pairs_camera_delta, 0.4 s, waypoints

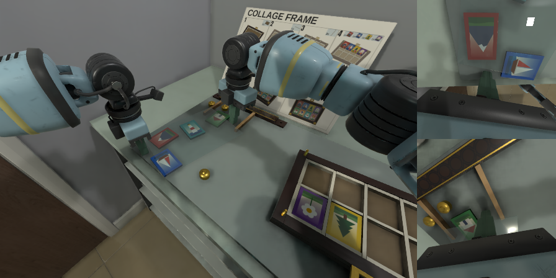R 82 -64 551, 1 70 71, 58 57 -58, 0. L -179 30 464, 3 70 71, 57 57 -59, 0. Base. Camera 373, 0 -71 -70

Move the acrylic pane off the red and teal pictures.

R: position x=-5 y=+3 z=-3 rotation rx=+0.0 ry=+0.1 rz=-0.1 | L: position x=+5 y=-2 z=+2 grip=+1
